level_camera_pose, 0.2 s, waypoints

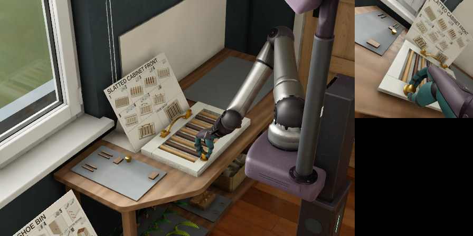R 98 1321 1742, -1 100 -1, -72 0 69, 18, tips 13 30 125, 24 62 125, 6 63 125, -10 43 56, -22 42 50. Base. Camera 1382, -1 55 83, 100 1 0
R524830685499600499428500569018t500500500i500500500m500500500r500500500l500500500 B500500500

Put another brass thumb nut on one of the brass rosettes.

R525830685500600500483500598003t504514496i499495499m500496498l501500501
